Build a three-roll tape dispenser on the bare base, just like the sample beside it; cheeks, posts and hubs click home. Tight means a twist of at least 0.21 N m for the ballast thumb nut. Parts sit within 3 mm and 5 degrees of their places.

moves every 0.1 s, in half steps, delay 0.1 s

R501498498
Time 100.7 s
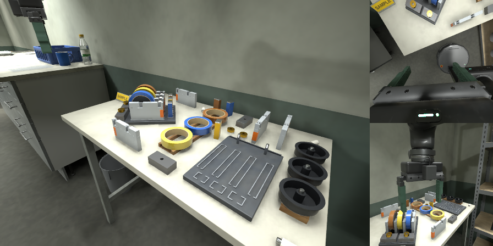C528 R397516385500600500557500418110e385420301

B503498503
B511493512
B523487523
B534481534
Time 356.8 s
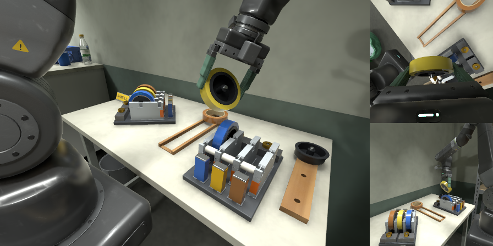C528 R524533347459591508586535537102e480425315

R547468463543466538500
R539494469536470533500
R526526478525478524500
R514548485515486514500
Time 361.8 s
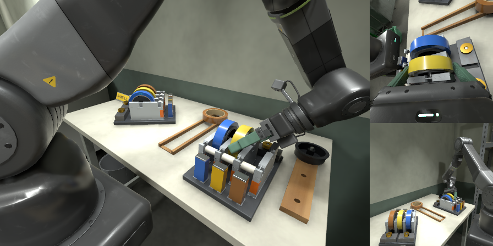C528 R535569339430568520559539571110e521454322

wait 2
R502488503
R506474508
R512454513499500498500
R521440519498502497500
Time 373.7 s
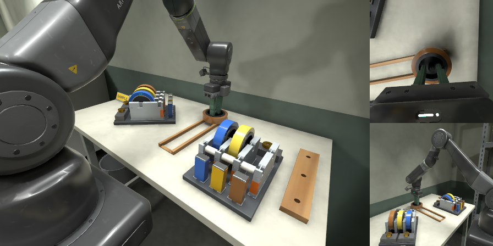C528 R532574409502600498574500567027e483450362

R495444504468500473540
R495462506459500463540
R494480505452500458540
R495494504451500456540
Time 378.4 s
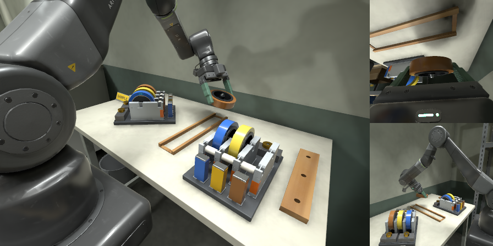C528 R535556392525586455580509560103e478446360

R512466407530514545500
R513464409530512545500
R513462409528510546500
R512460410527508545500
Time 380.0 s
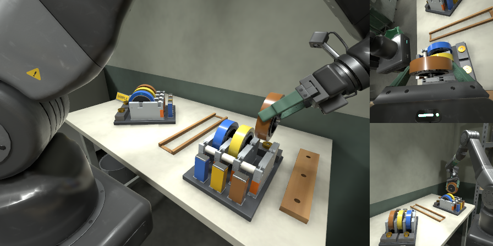C528 R545547331430568520559539571103e516446315

R497512500
hold
hold
hold
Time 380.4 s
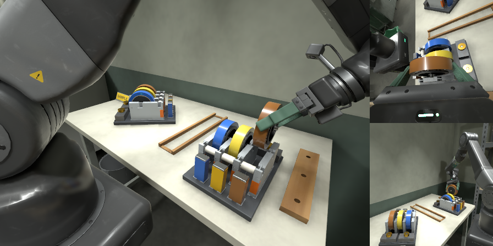C528 R545550331430568520559539571103e516447315

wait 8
R494502499
R493504500
R496508501
R497512500
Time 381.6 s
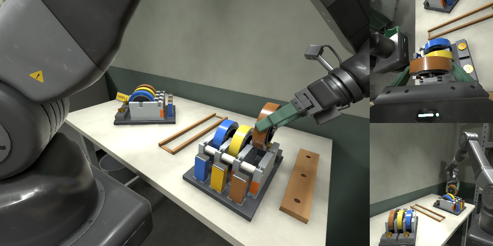C528 R544551332430568520559539571103e517447315

R497520500
R497528500
R497534500
R497534500
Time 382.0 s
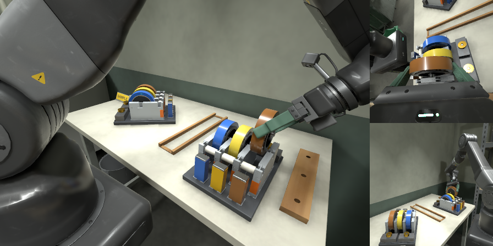C528 R544556332430568520559539571103e520450316

R497530500
R497526500
R499524498
R499522498
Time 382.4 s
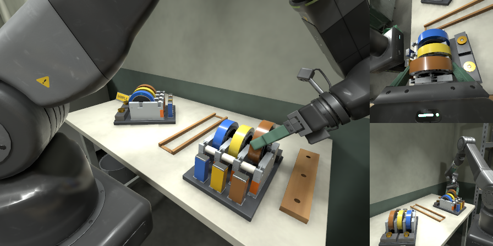C528 R544563332430568520559539571103e523454317

R497520500
R497520500
R497516500
R497510500
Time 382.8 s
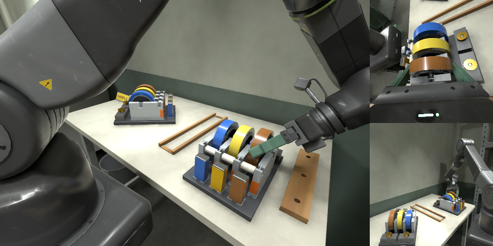C528 R544568331430568520559539571103e525456317

hold
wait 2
R497502500500500500510
hold
hold
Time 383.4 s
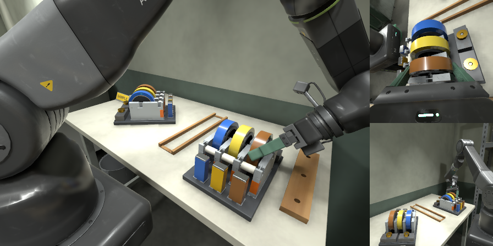C528 R544568331430568520559539571103e525457318

R497500500
hold
hold
hold
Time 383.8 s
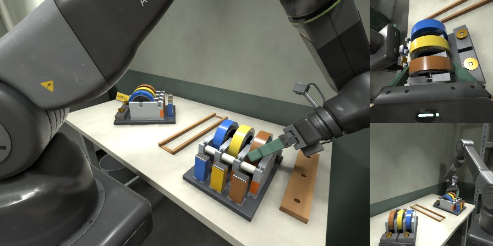C528 R544569331430568520559539571110e525457318

R501490502
R505478506
R507458513
R508440514
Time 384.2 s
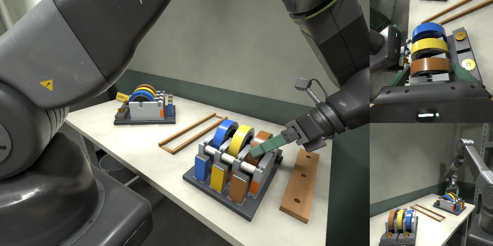C528 R546564333430568520559539571110e523455318

R503426510
R495416506
R482410498
R473408490
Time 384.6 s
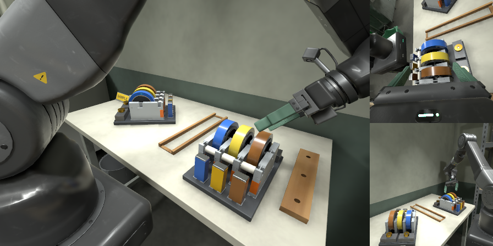C528 R545547334430569520559539571110e515446316

R467412485
R466418483
R467428485
R473440487
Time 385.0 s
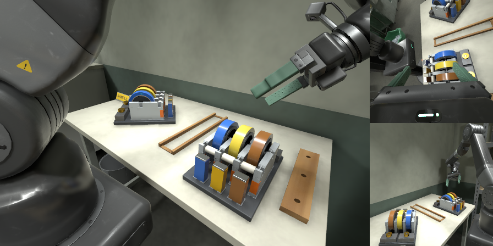C528 R538530331430569520559539571110e503436312

R480460490
R488476494
R493488497
hold
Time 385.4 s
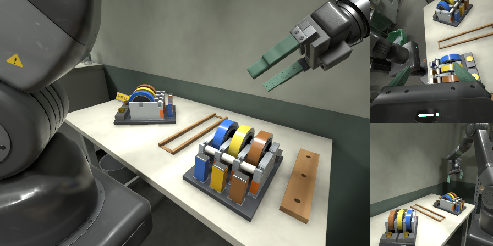C528 R536523330430569520559539571110e499433310

hold
hold
hold
hold
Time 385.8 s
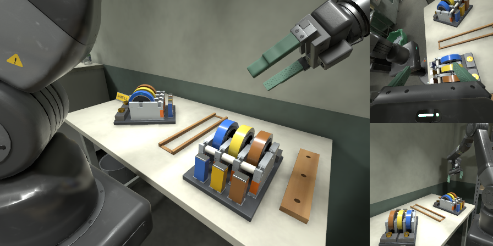C528 R536523330430568520559539571110e499433310

hold
hold
hold
hold
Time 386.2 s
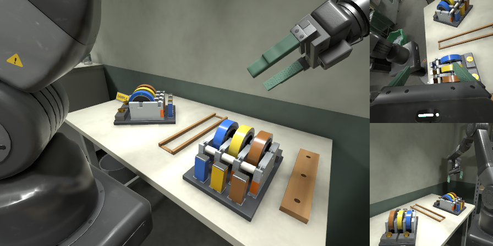C528 R536523330430568520559539571110e499433310

done
